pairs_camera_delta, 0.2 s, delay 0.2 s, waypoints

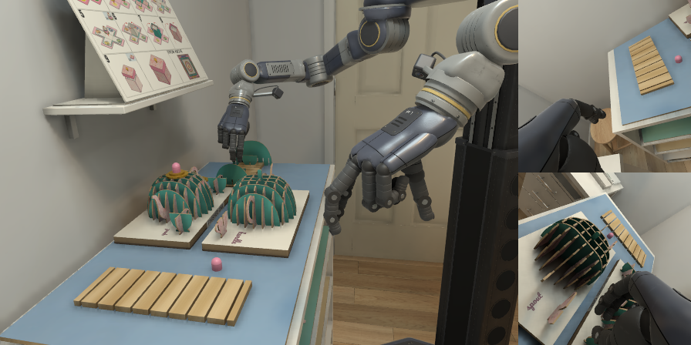R -59 -47 1074, -9 92 38, -14 37 -92, 13, tips 15 33 124, 23 61 125, 7 61 125, -10 41 66, -22 39 60. L 150 54 478, 6 94 33, 99 -9 7, 96, tips 15 12 123, 24 -105 125, 6 -106 126, -10 -40 66, -21 -39 60. Base. Camera 436, -6 -95 -32

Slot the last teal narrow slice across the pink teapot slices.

R: position x=-21 y=-14 z=+86 rotation rx=-0.1 ry=-1.3 rz=+4.1 grip=+1 thumb thumb_x=+0 thumb_y=+0 thumb_z=+0 index index_x=+0 index_y=+0 index_z=+0 middle middle_x=+0 middle_y=+0 middle_z=+0 ring ring_x=+0 ring_y=+0 ring_z=+0 little little_x=+0 little_y=+0 little_z=+0 | L: position x=+0 y=+0 z=+0 thumb thumb_x=+0 thumb_y=+0 thumb_z=+0 index index_x=+0 index_y=-1 index_z=+0 middle middle_x=+0 middle_y=+0 middle_z=+0 ring ring_x=+0 ring_y=+0 ring_z=+0 little little_x=-1 little_y=+0 little_z=+0 | base forward=+0 left=+0 turn_left=+0.0
